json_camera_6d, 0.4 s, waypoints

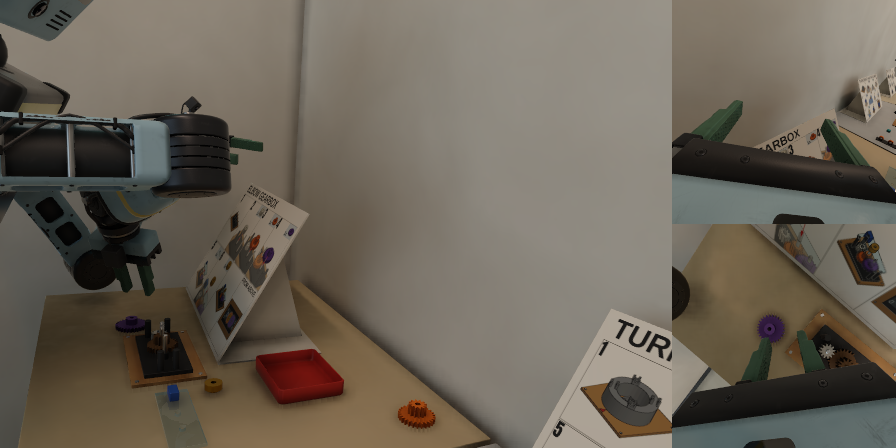R -372 117 1026, 3 83 55, 97 11 -23, 37. L -190 -150 1145, 95 18 -25, -29 33 -90, 110. Base. Camera 428, 7 -98 -19
{"right": {"position": [-0.372, 0.117, 1.026], "rotation": [0.250, -0.540, 0.804, 0.968, 0.113, -0.226], "gripper": 0.037}, "left": {"position": [-0.190, -0.150, 1.145], "rotation": [0.076, -0.927, -0.368, -0.294, 0.332, -0.896], "gripper": 0.110}, "base": [0.000, 0.000, 0.000]}

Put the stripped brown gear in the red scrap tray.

{"right": {"position": [-0.308, 0.135, 0.950], "rotation": [0.337, -0.533, 0.776, 0.938, 0.124, -0.323], "gripper": 0.037}, "left": {"position": [-0.189, -0.150, 1.145], "rotation": [0.077, -0.926, -0.369, -0.294, 0.332, -0.896], "gripper": 0.110}, "base": [0.000, 0.000, 0.000]}
